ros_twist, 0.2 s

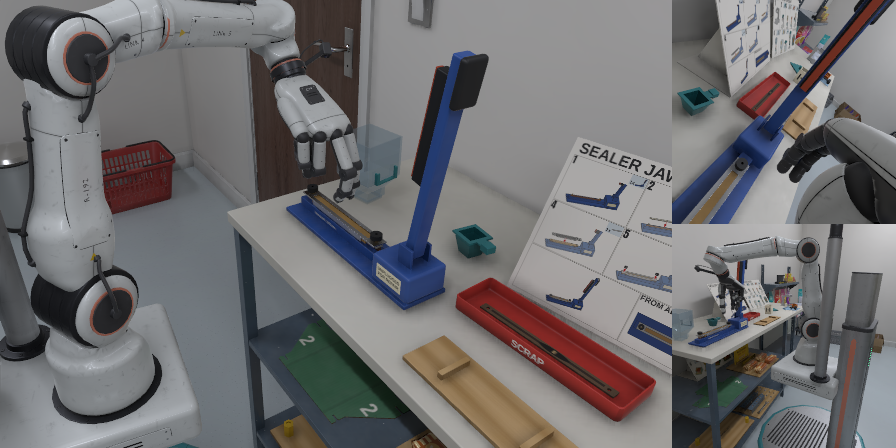R 505 117 172, 0 0 -100, 22 -97 0, 90, tips 21 11 177, 33 122 178, 9 122 178, -14 57 94, -31 55 84. Base. Camera 98 -782 670, 37 77 -52, 90 -43 1

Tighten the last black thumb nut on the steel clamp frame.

finished: true
